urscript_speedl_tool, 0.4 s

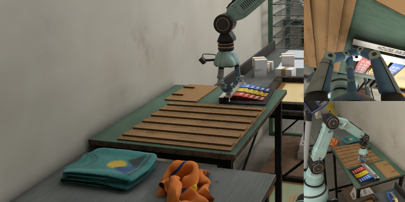R 254 498 1874, 0 100 -1, 61 1 79, 9, tips 0 -12 144, 9 -7 139, -9 -10 137. Base. Camera 559, -2 27 96, 100 7 0

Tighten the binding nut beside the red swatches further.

speedl(in_tool([0.001, 0.001, -0.002, -0.01, 0.01, 0.33]), a=5)
rq_move(255)
set_thumb([0.000, -0.010, 0.012])
set_index([0.016, 0.010, 0.019])
set_middle([-0.013, 0.007, 0.014])
set_base([0.000, 0.000, 0.000])
